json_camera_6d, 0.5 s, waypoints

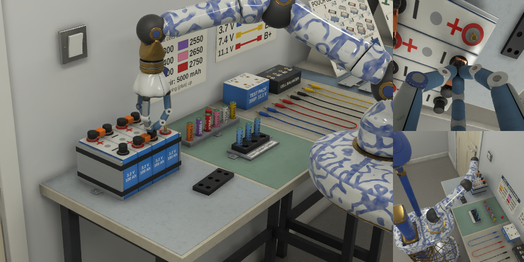R -114 -14 1669, -3 90 42, 69 33 -65, 5, tips 0 -11 147, 9 4 146, -9 5 146. Base. Camera 853, 2 -90 -43
{"arm": {"position": [-0.114, -0.014, 1.669], "rotation": [0.726, -0.273, 0.631, 0.687, 0.327, -0.649], "gripper": 0.005, "thumb": [0.000, -0.011, 0.147], "index": [0.009, 0.004, 0.146], "middle": [-0.009, 0.005, 0.146]}, "base": [0.000, 0.000, 0.000]}

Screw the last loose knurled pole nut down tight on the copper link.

{"arm": {"position": [-0.114, -0.009, 1.672], "rotation": [0.946, 0.157, -0.285, -0.324, 0.396, -0.859], "gripper": 0.007, "thumb": [0.000, -0.011, 0.146], "index": [0.010, 0.006, 0.148], "middle": [-0.011, 0.007, 0.148]}, "base": [0.000, 0.000, 0.000]}
